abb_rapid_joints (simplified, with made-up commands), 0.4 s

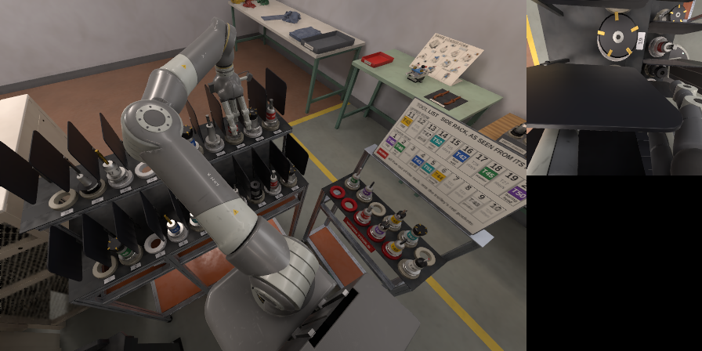R joints -18 60 -85 77 -84 -113 -11, 623 -251 1319, 0 0 -100, -98 18 0, 9, tips 0 -17 175, 30 95 176, 0 15 177, -30 101 174. Torso joints 980. Base. Head -40 52. Camera -2 108 1842, 47 -40 -79, -64 -77 0
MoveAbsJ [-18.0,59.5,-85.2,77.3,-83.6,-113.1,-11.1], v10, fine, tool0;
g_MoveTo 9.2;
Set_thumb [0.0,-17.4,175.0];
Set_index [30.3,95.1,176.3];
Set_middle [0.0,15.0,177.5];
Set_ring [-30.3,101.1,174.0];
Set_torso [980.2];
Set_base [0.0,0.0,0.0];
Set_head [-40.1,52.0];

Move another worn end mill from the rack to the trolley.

MoveAbsJ [-17.4,56.9,-85.1,75.1,-84.6,-115.5,-8.5], v80, fine, tool0;
g_MoveTo 0.0;
Set_thumb [0.0,6.4,162.8];
Set_index [30.3,94.5,176.6];
Set_middle [0.0,-22.4,155.9];
Set_ring [-30.3,97.9,175.1];
Set_base [0.2,0.0,0.0];
